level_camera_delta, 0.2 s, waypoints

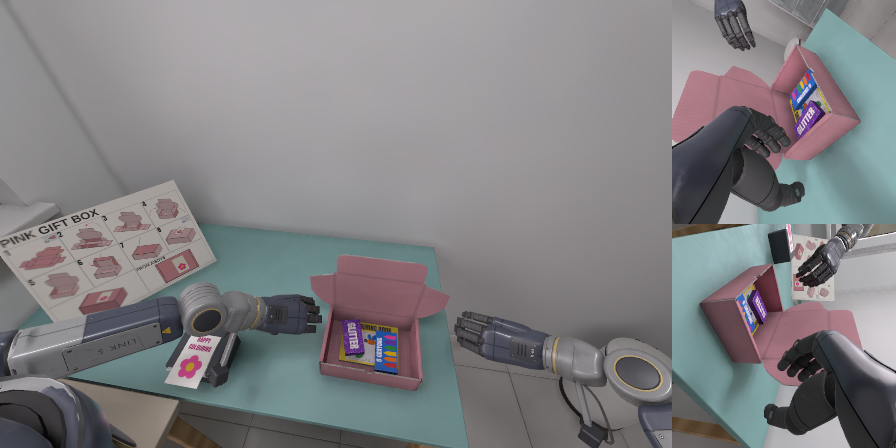R 302 559 271, -4 74 67, -99 -11 7, 43, tips 15 18 125, 21 76 125, 4 76 125, -12 77 122, -27 79 109. L -88 578 305, 9 90 43, -100 7 6, 46, tips 15 -16 125, 21 -76 126, 4 -77 125, -13 -77 122, -27 -79 109. Base. Camera 1448, 0 66 75, 100 0 0

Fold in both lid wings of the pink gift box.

R503499514510489500500t500500500i500500500m500500500r500500500l500500500 L470488515514503497497t500498500i500500499m501500500r500499500l500500500 B500500500
